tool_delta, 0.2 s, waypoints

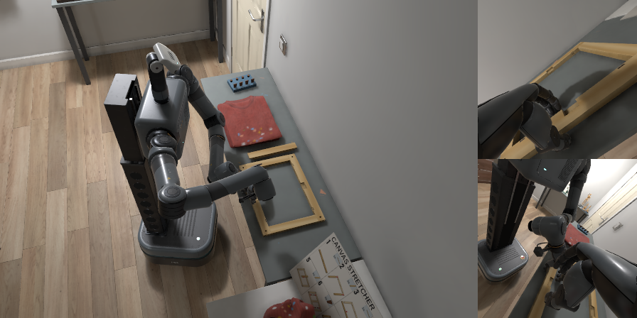R 70 1381 862, 0 100 0, -25 -1 97, 48, tips 16 15 123, 26 79 125, 6 79 125, -16 80 121. L 88 1556 994, 9 100 0, -96 9 -26, 49, tips 17 -13 123, 26 -79 125, 6 -79 125, -15 -79 121. Base. Camera 1575, 1 79 61, 100 -2 0

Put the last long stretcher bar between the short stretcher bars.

R500499500500500500499t500499500i500501500m500499500r500500500 L501497470500500501503t500503500i500500500m500499500r499499500 B500500500
